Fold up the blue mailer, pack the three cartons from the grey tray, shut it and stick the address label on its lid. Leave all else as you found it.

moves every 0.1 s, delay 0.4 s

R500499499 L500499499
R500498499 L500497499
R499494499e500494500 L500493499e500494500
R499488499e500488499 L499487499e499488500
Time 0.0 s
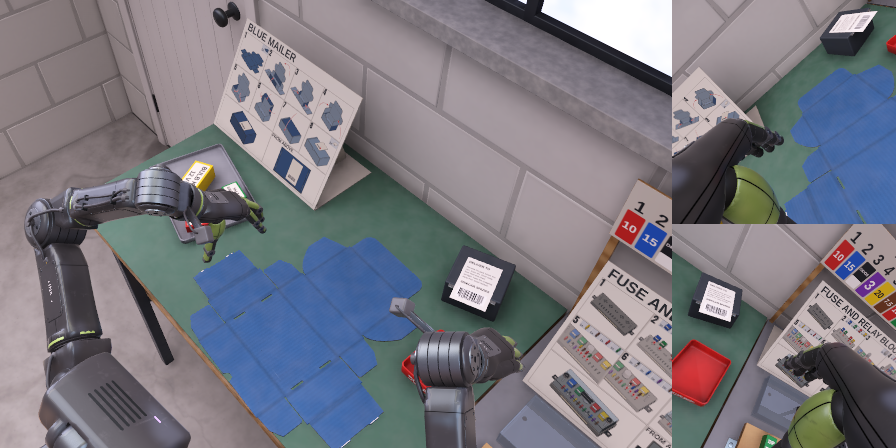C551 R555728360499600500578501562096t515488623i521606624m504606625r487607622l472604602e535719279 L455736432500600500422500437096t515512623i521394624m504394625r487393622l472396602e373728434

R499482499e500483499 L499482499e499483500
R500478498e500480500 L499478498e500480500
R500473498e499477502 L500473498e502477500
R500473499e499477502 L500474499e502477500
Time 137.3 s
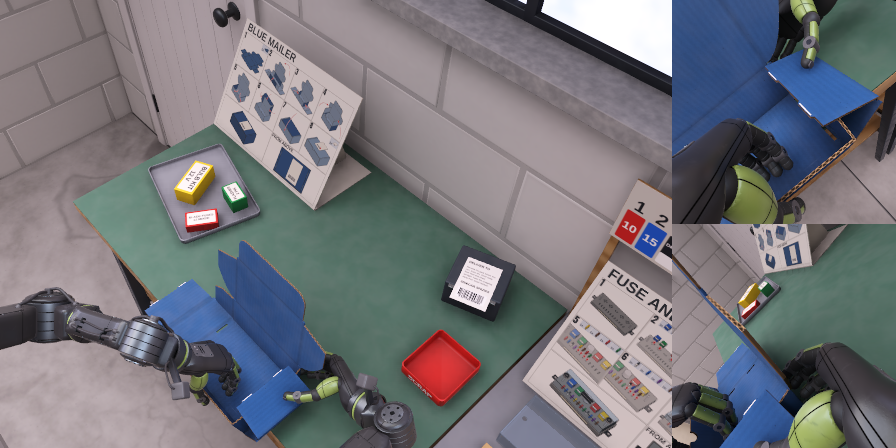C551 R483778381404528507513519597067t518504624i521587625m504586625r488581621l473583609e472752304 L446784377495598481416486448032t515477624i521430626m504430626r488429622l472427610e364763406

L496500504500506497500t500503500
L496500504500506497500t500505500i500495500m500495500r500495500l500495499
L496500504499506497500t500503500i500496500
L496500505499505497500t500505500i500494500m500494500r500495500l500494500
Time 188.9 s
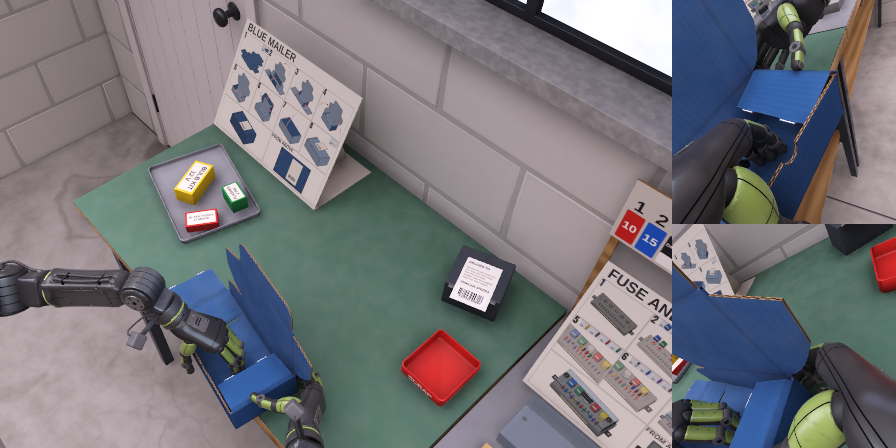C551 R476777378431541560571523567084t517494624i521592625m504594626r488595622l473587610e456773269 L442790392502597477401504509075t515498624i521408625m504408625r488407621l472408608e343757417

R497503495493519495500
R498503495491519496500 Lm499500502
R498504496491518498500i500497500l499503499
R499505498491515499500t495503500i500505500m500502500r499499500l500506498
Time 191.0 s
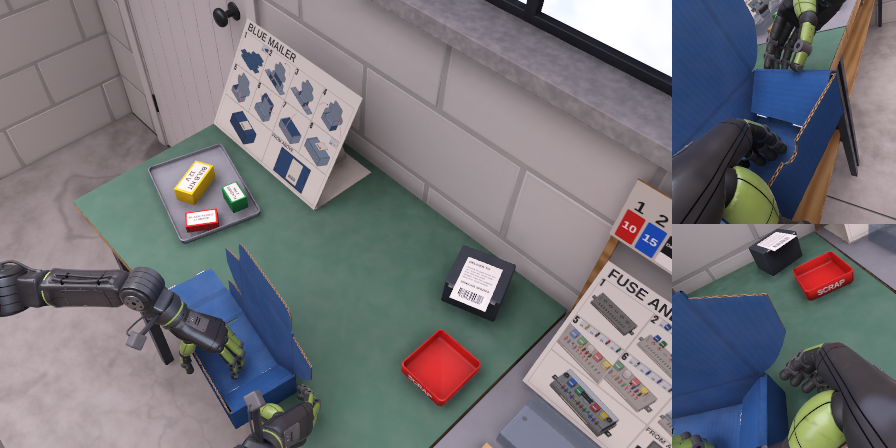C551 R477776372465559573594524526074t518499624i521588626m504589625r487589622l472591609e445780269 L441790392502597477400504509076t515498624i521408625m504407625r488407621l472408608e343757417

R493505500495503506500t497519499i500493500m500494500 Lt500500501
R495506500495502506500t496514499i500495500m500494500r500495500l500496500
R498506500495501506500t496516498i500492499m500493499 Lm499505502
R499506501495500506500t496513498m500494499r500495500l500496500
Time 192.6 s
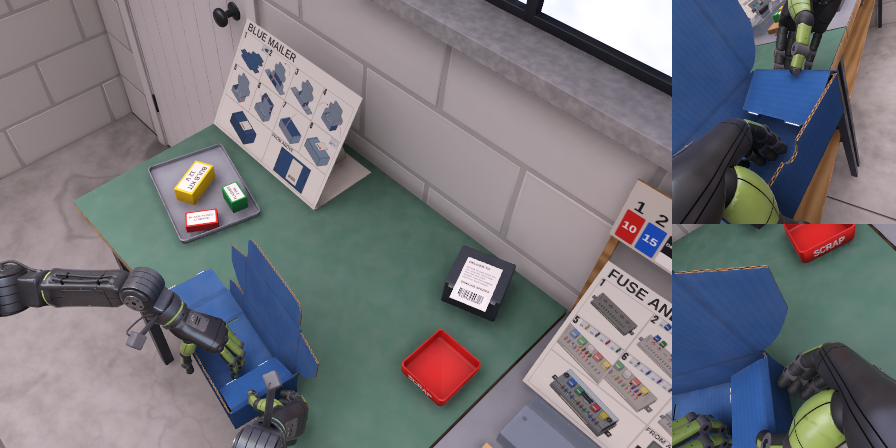C551 R472777372452562562586548519049t518514624i521578625m504578625r487579622l472581609e449778277 L442790392502597477401504509076t515498624i521408625m504408625r488407621l472408608e343757417

R497505504487500492500t501514498i500492499m500497499
R497505503487500491500t501519497i500490499m500496499
R497505503488501491500
R497505503489502491500t500515497i500489499m500496499r500498500l500497500
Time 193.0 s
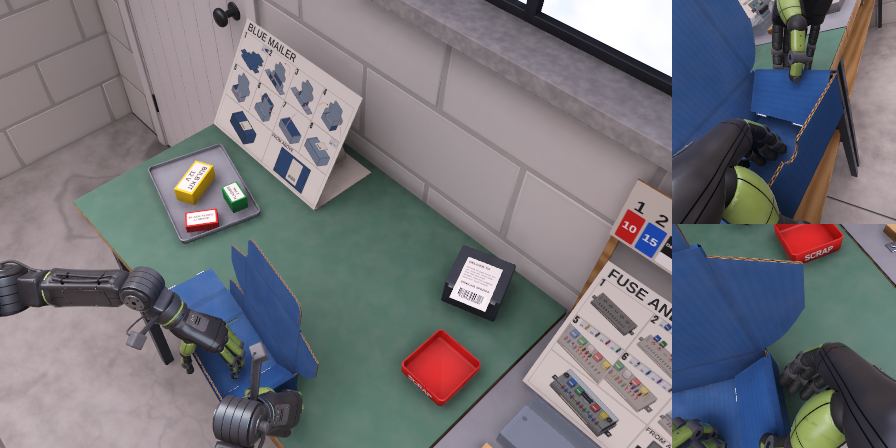C551 R471778373460577551590542507051t515513625i521580625m504578625r487578622l472579609e453775285 L442790392502597477401504509076t515498624i521408625m504408625r488407621l472408608e343757417

R497505503489502491500t499511498i500488499m500496500r500496500l500496500 Lm499506501
R497506502489502491500i500488499m500496500r500496500l500496500
R495505504491501491500t497505499m500497500r500496500l500497500e511489510
R494505505493501492500t497501500i501494499r500496500l500497500e537468504
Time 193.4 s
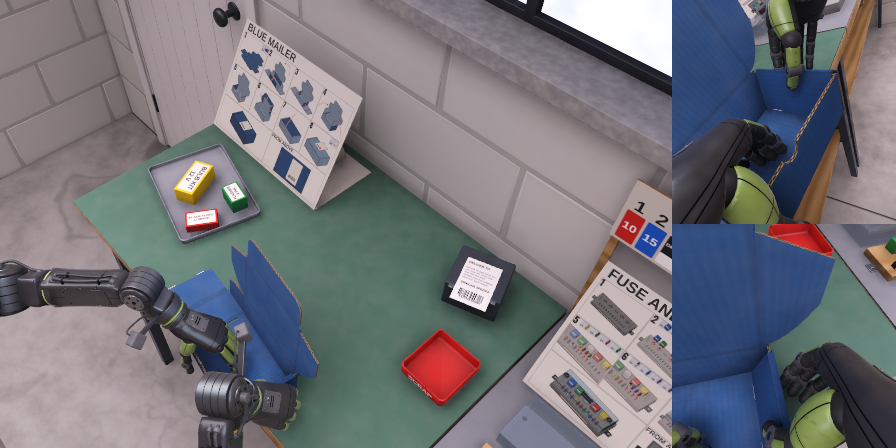C551 R470780374472589537595531498035t517525623i521577625m504574624r487573622l472575609e456772292 L442790392502597477401504509076t515498624i521408625m504408625r488407621l472408608e343757417

R495507502492503492500t497497501i501495499e550450505
R496510501491505491500t497496501e544443514
R496511501491506491500t498501500i501491499e531446522
R496510501492506491500t499504499i500492499e519452526 Lt499500500m499505502
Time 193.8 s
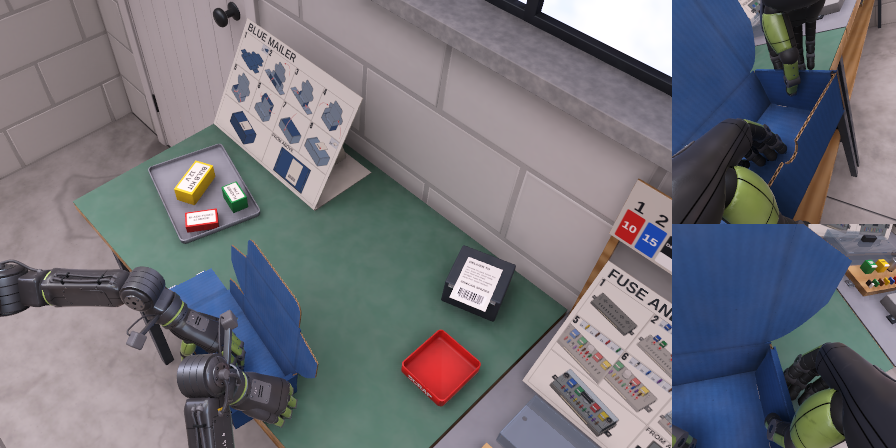C551 R469781374487596525598516491025t517531622i520573625m504569624r487569622l472571609e458768298 L442790392502597477401504509075t515498624i521408625m504408625r488408621l472408608e343757417

R498506500494504493500t499506499i500492499m500498500l501498500e508469519
Rt499504499i500494499r500499500e502487508 Lm499505502
Rt499501501r500498500
Rt499498501i500496500m500500501l500499500 Lt500499500
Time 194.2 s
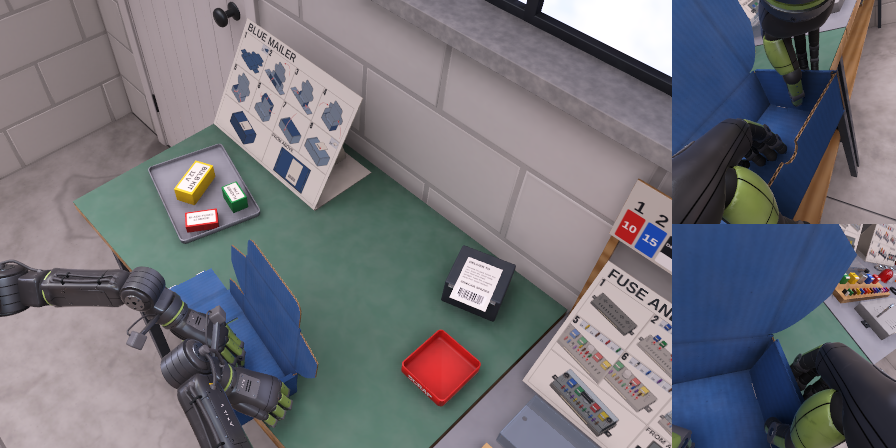C551 R469785374503599514598500481027t516528623i521571625m504569624r487566622l472569609e476747303 L442790392502597477401504509075t515498624i521408625m504408625r488408621l472408608e343757417

Ri500495500
R500500499504500499500t501511497i500489498m500497500e504496497
R500499498508500497500t502527489i500482494m500492497e507492494
R499498497509500496500t504536483i500477492m500490496
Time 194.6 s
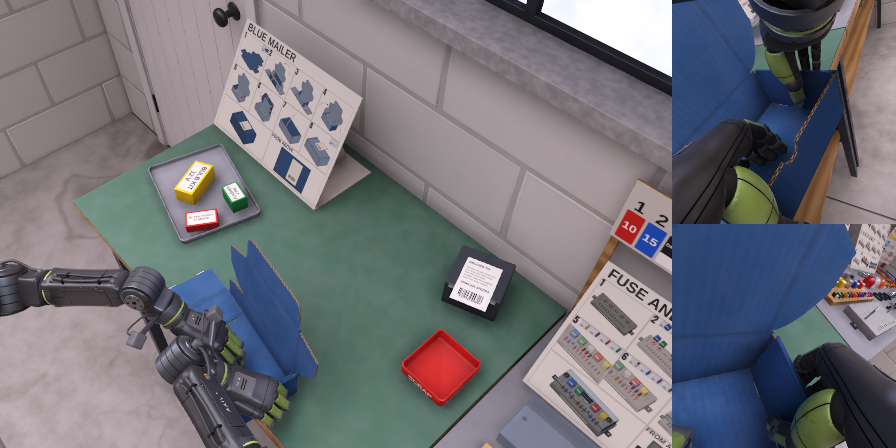C551 R469786374508599510598495479023t516530623i521570625m504567624r487565622l473567609e478739308 L442790392502597477401504509076t515499624i521408625m504408625r488408621l472408608e343757417

R499497497510500496500t502527486i500477492
R500496497507500497500t501527486i500474490m500493498r500497500l500496500 Lm498504502
Rt500526487i499472489r500496500l500495500
Rt499527487i498471489m500496500r500495500l500495500
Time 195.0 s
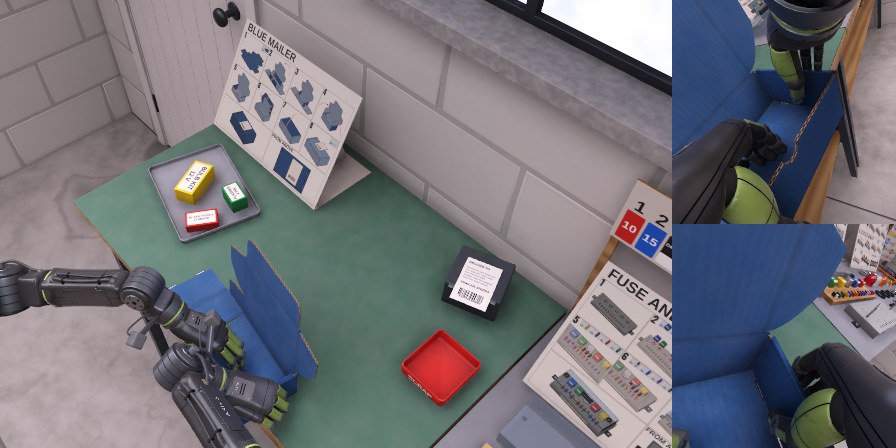C551 R469786374510598517597494478012t517537622i520567625m504563623r487564622l472567609e479737307 L442790392502597477401504509075t515498624i521408625m504408625r488408621l472408608e343757417

Rt499528485m500497500r500496500l500496500
Rt500530484i503475490m500496499r500496500l500497500
Rt499531484i504475490m500495499l500497500
Ri502474489r500498500
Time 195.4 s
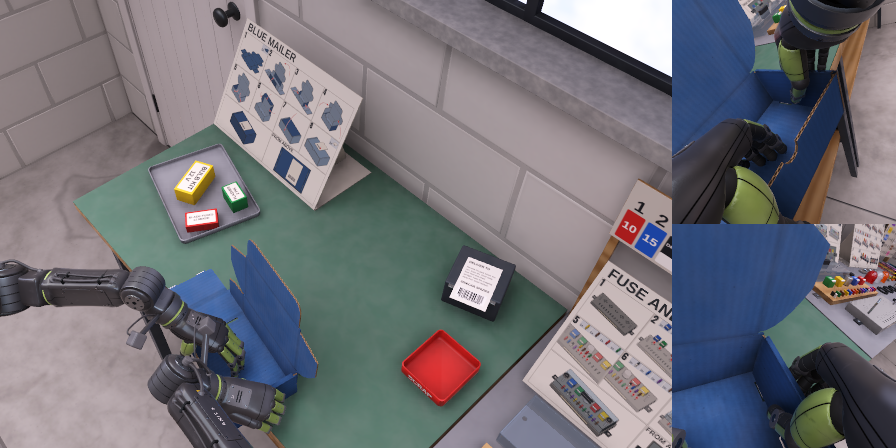C551 R469786373513596525597493477005t519539621i518564624m504554621r487561622l472563609e480738305 L442790392502597477401505509075t515498624i521408625m504408625r488408621l472408608e343757417

Rt493531483i496474489m500499500
Lt499500500m500504501
Rt494532482i502474489m501495498r500497500l500497500
Lm500505501
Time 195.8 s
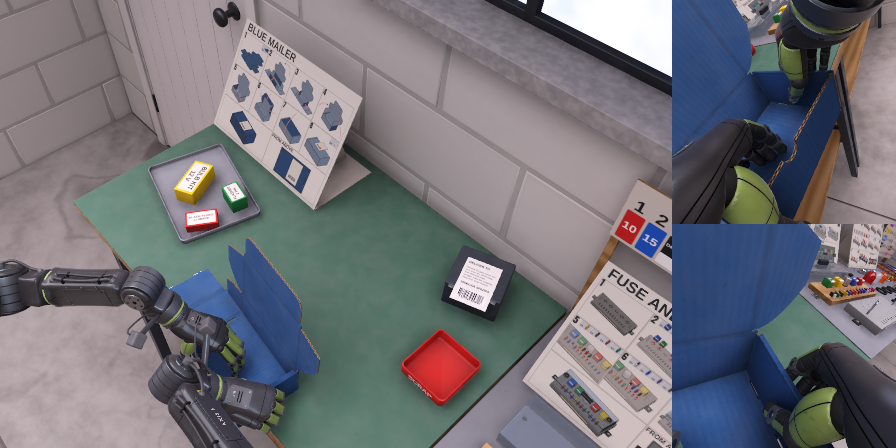C551 R469786373513596524597492477002t524540622i523563625m504550620r487557622l472559609e480738305 L442790392502597477401505509076t515498624i521408625m503408625r488408621l472408608e343757417

R500499498 Lm501505502
R500501500t491532482
R500503501
R499505501t489533481i498476489
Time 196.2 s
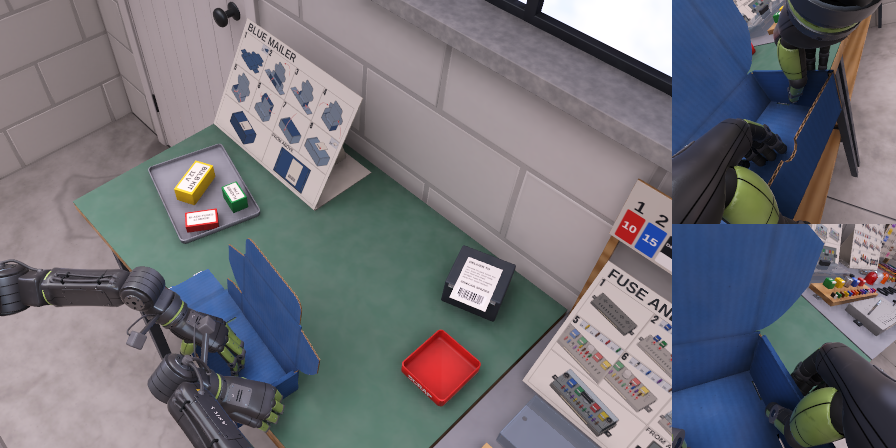C551 R469786373513596524597492477000t522541622i518561625m504551621r487555622l472557609e480738305 L442790392502597477401505509076t515498624i521408625m503407625r488408621l472408608e343757417

R499507502
R499509502t488533481
Lm501506502
hold
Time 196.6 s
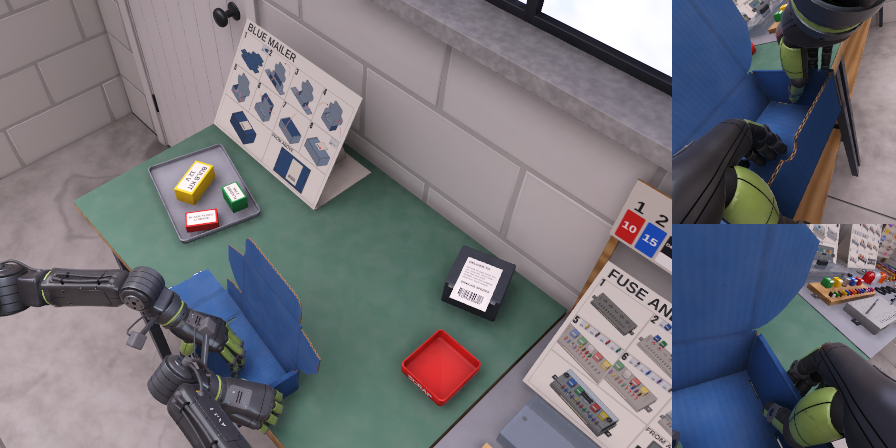C551 R469786373514596525597492476000t524540623i522560625m505549620r487554622l472556609e480738305 L442790392502597477400504509076t515498624i521408625m503407625r488408621l472408608e343757417

Lm502507502
hold
Lm502507501
hold
Lm500506501
R500510501
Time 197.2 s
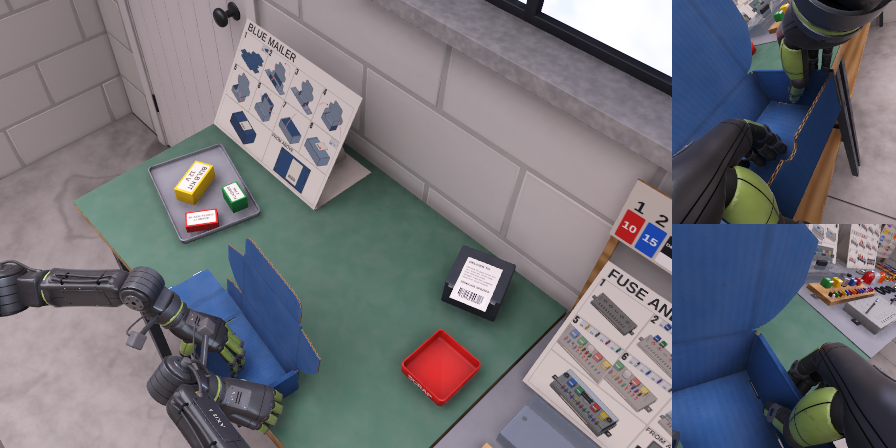C551 R469786373515596525597491476000t524540622i521560625m505550620r487554622l472556609e479739305 L442790392502597478400504509076t515498624i521408625m503407625r488408621l472408608e343757417

R500512502
R499513502t498535479i499476490m500498500e500501499
R499515502
R500517501
R501516500
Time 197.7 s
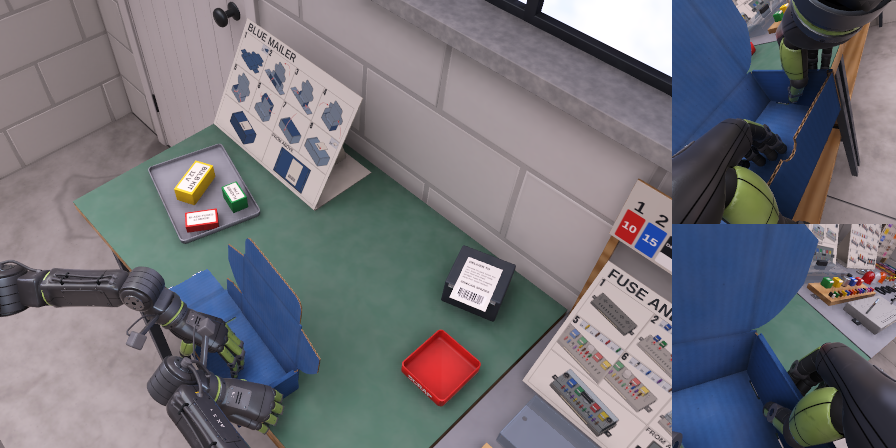C551 R469786373515596525597491476000t524540622i521560625m505550620r487554622l472556609e480739305 L441790392502597477400504509076t515498624i521408625m505408625r488408621l472408608e343757417

Rt497530482m500494497 Lm499507501
R502515500
hold
hold
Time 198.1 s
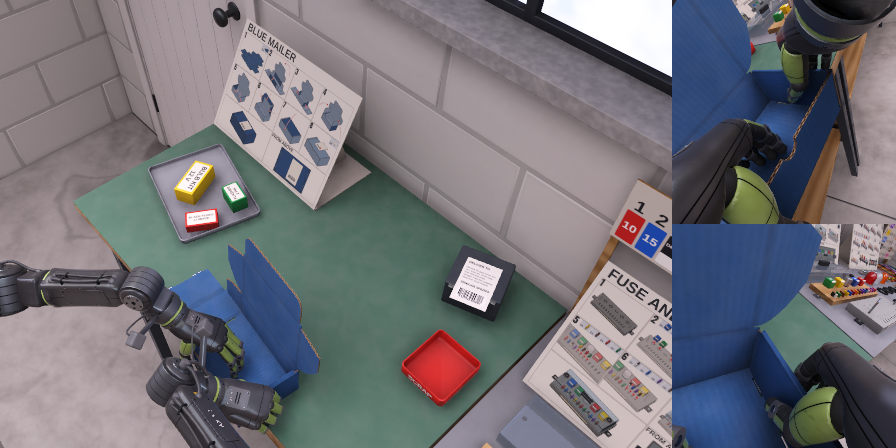C551 R468787373515595526597491477000t525545620i516560625m504553623r487554622l472556609e479738305 L441790392502597477400504509076t515498624i521408625m505407625r488408621l472408608e343757417

Rt495527485i504478491m501495498 Lt501500500m500508501
R502513500t494522489i504481493m501497499
R502512500t493518491i504483494m501498499
R502511500t493516493i504484495m500499500
Rt492514494i503485495
Rt492513495i503486496
Rt492512495m500501500
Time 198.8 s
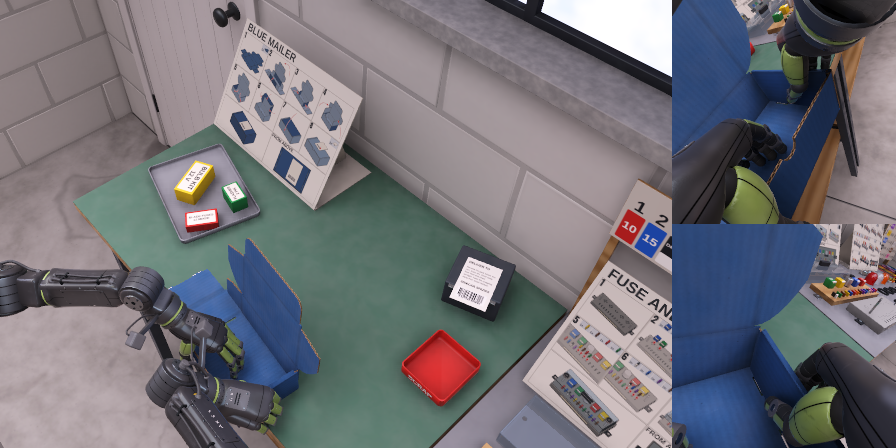C551 R468788373515595526597491478000t526545620i516560625m504553623r487554622l472556609e479739305 L441790392502597477401504509076t515498624i521408625m504407625r488408621l472408608e343757417

Ri502487496m500501500
Rt491512495
Rt491511496 Lm500508502
Rt490509497i501489497 Lt499500500
R501510502t490505499i501491498m500502501
R501508502t490503499i501493498 Lm500508501
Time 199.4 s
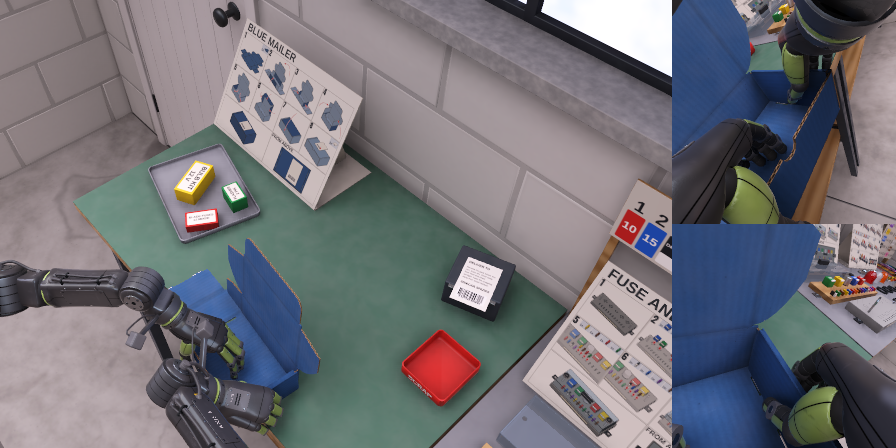C551 R468788373515596526597491477000t527543621i519561625m504553623r487554622l472556609e479739305 L441790392502597477401504509076t515499624i521408625m504407625r488408621l472408608e343757417

R501506502t490501500i501494499m500503502 Lm500508501
R500505501t490501500i501495499m500502501
Rt491501500
R499504501t492501500i501496499m500501500
R499504501i501497499 Lt500499500
hold
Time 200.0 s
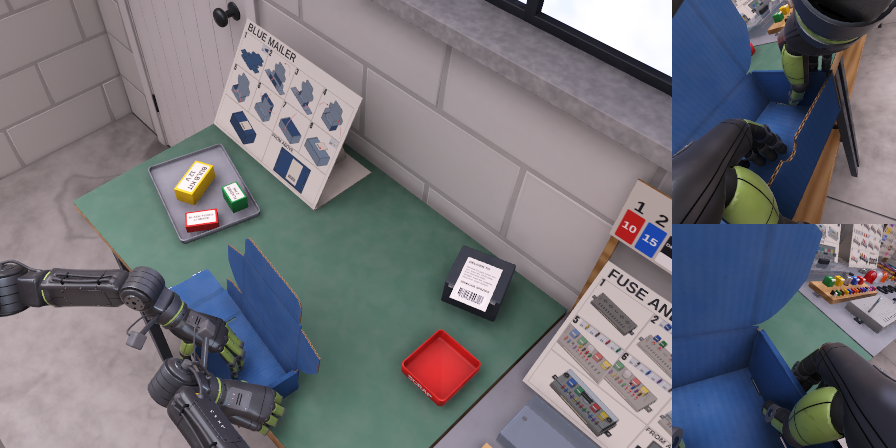C551 R469788373514596525597491477003t525540623i519560625m504556624r487554622l472556609e480739305 L442790392502597477401504509076t515499624i521408625m504408625r488408621l472408608e343757417

Rt494502499
R499504501t495501499
Lt500499501m499506502
hold
Rt496501500i501498500
Rt499501500i500499500 Lt499498500
R499502501t500499500i500501500m500501500r500501500l500501500
Rt500498500i500501500m500502500r500502500l500502500 Lt499498500
R499501501 Lm499506501
R499501500t500499500
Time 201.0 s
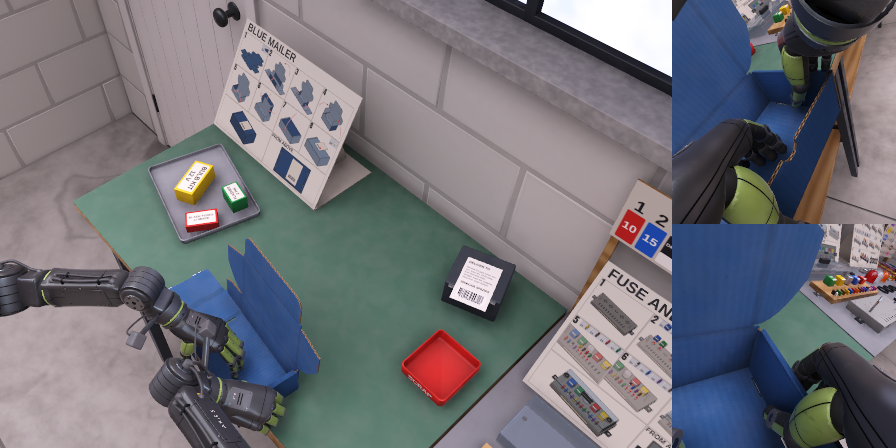C551 R469788373514596525597492477007t522537623i520561625m504557624r487554622l472556609e480739305 L442790392502597477401505509076t515499625i521408625m504408625r488408621l472408608e343757417

hold
Ri500499499
Rt499501500 Lm499505501
hold
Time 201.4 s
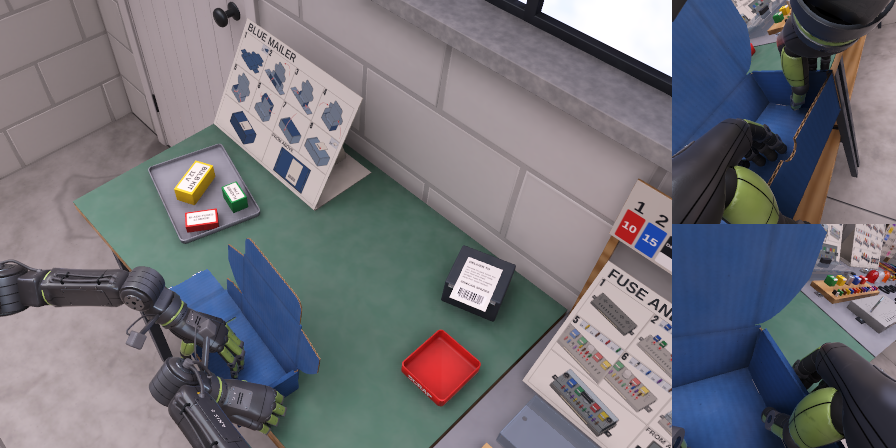C551 R469788373514596525597492477012t523535624i519564626m504559624r487555622l472557609e479739305 L442790392502597477401505509075t515498625i521408625m504408625r488408621l472408608e343757417

hold
R500498501498499502500t498498500i500501500m500503500r500503500l500503500
R501496503496499503500t497494500i500504500m500507500r500508500l500507500 Lm499505502
R502495504495499503500t494492500i501504499m500507500r500512500l500510500
R502495504494499503500t492491500i502505500m500507501l500511500
R502495504494499503500t491491500i502504500m500505501r500508500l500509500 Lt500499500
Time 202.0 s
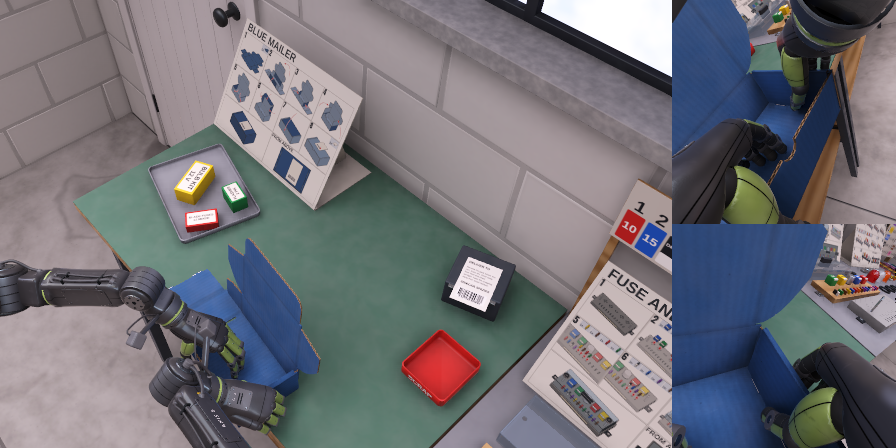C551 R469788373513596525597492478012t523535624i519564625m504559624r487556622l472557609e479739305 L442790392502597477401504509075t515498625i521408625m504408625r488407621l472408608e343757417

R502494503496498504500t492491500i502506500m500506501r500507500l500508500
R502494502500496507500t494492499m500504500
R503493500505495510500t496493499i502505499m500505500r500505500l501505500 Lt499499499
R503492499508494511500i501503500e512495476
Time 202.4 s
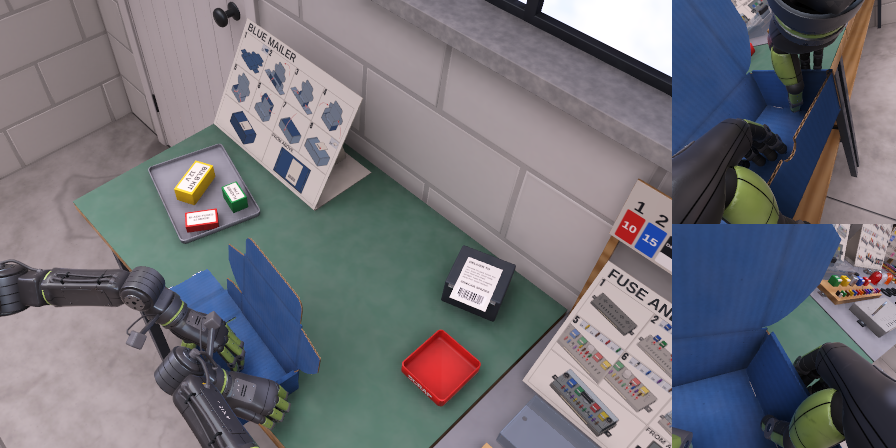C551 R469787375509598518598495479026t519527624i520570625m504566625r487566622l472567609e479737307 L442790392502597477401504509075t515498625i521408625m504408625r488407621l472408608e343757417

R503492498509494512500t499496500i501503500m500504500r500503500l500504500e511496474 Lm498504502
R503492498510495512500t500499500i500502500l500502500e509498473 Lt499500500
R503493498510496512500t501501501m500499500r500498500l500498500
R503494498510497512500t500502500i500499500r500499500l500498500 Lt500501501
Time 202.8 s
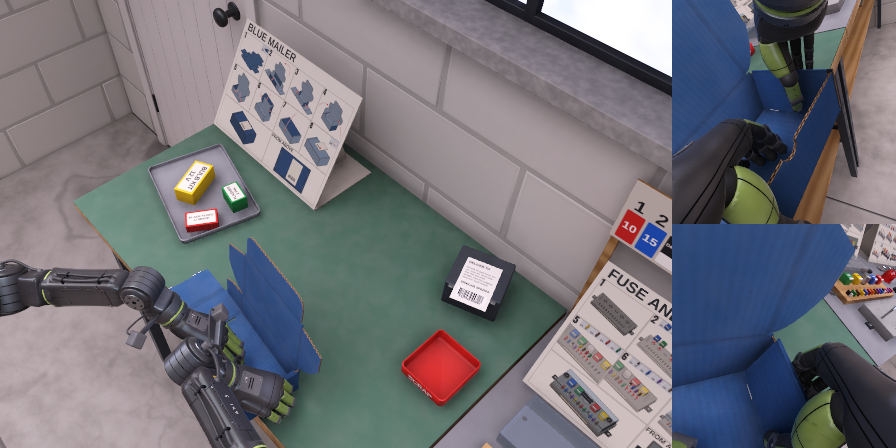C551 R470785376498598517599505484044t512516623i522577625m504572625r487573622l472575609e481735304 L442790392502597477401505509075t515498624i521408625m504408625r488408621l472408608e343757417

R502495498511497512500t499500500i500499500m500501500r500501500l500501500 Lm499503502
R502494498511497512500m500502500l500502500
R502494498512498511500t499499499i501500500r500503500l500503500
R503495498512498511500i501499500m500501500 Lm499503502
